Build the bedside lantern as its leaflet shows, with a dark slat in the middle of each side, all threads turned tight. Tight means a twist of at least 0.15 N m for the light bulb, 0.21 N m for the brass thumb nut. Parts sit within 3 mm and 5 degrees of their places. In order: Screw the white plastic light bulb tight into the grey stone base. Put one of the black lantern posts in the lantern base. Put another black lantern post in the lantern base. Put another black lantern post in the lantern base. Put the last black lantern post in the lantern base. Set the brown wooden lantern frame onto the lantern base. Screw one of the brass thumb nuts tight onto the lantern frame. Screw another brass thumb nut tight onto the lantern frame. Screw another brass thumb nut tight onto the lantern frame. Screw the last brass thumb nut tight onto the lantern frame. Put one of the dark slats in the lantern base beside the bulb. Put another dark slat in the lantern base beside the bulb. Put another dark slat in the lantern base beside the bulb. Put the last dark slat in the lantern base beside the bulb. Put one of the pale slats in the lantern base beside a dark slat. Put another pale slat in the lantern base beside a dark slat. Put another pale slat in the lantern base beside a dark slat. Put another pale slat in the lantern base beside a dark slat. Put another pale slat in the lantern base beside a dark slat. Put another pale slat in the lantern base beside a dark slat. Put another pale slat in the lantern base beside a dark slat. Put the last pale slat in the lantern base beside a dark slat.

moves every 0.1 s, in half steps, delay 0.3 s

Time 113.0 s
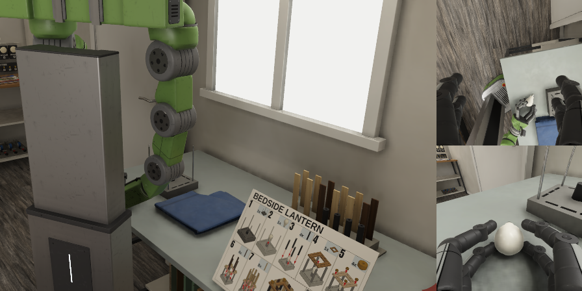C520 R412695656498531595600500502031t518477646i518524647m482526647r482474647e460626561 L353618699501600500587500549126t518574647i518426647m482426647r482574647e366581628

Rt500507497i500490496m500486495r500514495
Rt500503499i500494498m500490497r500511496
Rr500511497
hold
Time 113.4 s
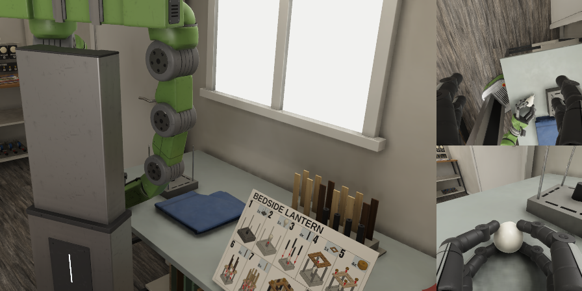C520 R412695656498531595600500502022t519480645i518518644m482521645r482477646e460626560 L353618699501600500587500549126t518574647i518426647m482426647r482574647e366581628

hold
R500480497
R502460499
R502450499493500501500
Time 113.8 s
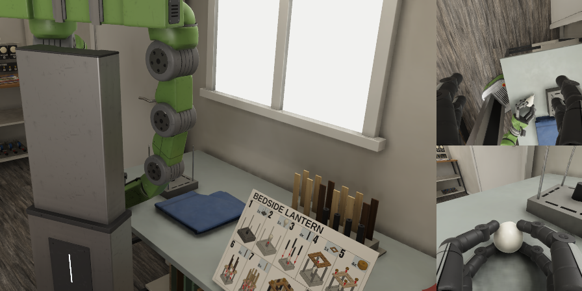C520 R412695656498531595600500502023t519479645i518518644m482521645r482477646e460626560 L353618699501600500587500549126t518574647i518426647m482426647r482574647e366581628

R503444500484500500500
R503442500475500498500
R501444502467500499500
R500446503463500500500t500504499m500489497r500512496
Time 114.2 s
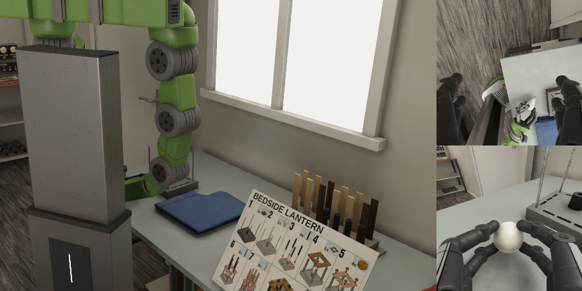C520 R412686656498537593600500502023t519479645i518518644m482521645r482477646e466626556 L353618699501600500587500549126t518574647i518426647m482426647r482574647e366581628

R501448502462500498500
R501448502462500498500t500506498i500491497m500487496r500514495
R503446503462500498500t500507498i500489497m500485495r500516495
R505444506463500497500t500508497i500489496m500484494r500517494
